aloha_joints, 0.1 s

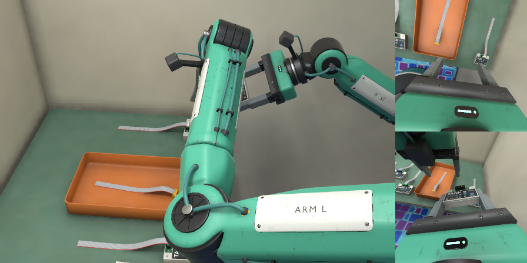R joints 34 4 -35 96 -148 57 -26, 682 92 204, 59 67 -44, 80 -51 30, 74. L joints 61 32 -56 93 46 -98 -84, 697 207 188, 33 11 -94, 74 -64 19, 87. Torso joints 686. Camera 83 722 788, 59 -50 -63, -64 -77 1
[1.059, 0.551, -0.977, 1.621, 0.800, -1.719, -1.459, 0.79, 0.594, 0.062, -0.615, 1.678, -2.590, 1.002, -0.453, 0.67, 0.686]

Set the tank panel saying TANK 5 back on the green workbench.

[1.095, 0.476, -0.915, 1.570, 0.853, -1.738, -1.383, 0.79, 0.594, 0.062, -0.614, 1.680, -2.590, 1.002, -0.453, 0.58, 0.686]
